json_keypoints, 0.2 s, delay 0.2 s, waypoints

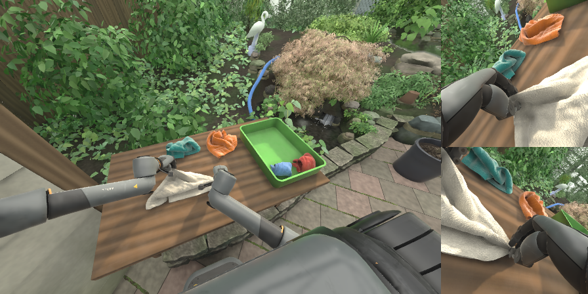R 489 -141 17, 5 -1 -100, 97 -25 5, 0, tips 18 42 121, 25 59 124, 6 58 123, -13 56 121. L 598 68 52, 2 0 -100, -90 44 -2, 2, tips 18 -41 122, 25 -60 124, 6 -60 124, -13 -53 121. Base. Camera 125 -26 680, 64 -23 -73, -33 -94 0
{"right": {"points": [484.0, -140.7, 137.1, 479.8, -138.9, 16.8, 499.2, -144.0, 17.7], "thumb": [17.8, 41.7, 121.0], "index": [24.6, 59.2, 124.0], "middle": [5.6, 57.6, 123.0], "ring": [-13.3, 55.6, 121.1]}, "left": {"points": [596.3, 68.1, 171.9, 588.6, 72.3, 51.7, 608.2, 62.8, 52.1], "thumb": [18.0, -41.3, 121.5], "index": [24.6, -59.6, 124.4], "middle": [5.6, -59.7, 124.4], "ring": [-13.1, -53.4, 121.3]}, "base": [0.0, 0.0, 0.000]}

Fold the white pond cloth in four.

{"right": {"points": [483.4, -140.5, 144.3, 470.3, -136.3, 23.7, 506.1, -145.7, 25.2], "thumb": [16.7, 30.3, 123.1], "index": [24.6, 64.1, 124.2], "middle": [5.6, 63.7, 124.2], "ring": [-14.3, 63.7, 121.1]}, "left": {"points": [597.9, 67.5, 171.4, 589.8, 71.8, 51.3, 607.8, 63.1, 51.4], "thumb": [20.0, -60.2, 113.4], "index": [23.6, -44.8, 118.7], "middle": [5.6, -54.4, 121.3], "ring": [-13.4, -55.1, 121.3]}}
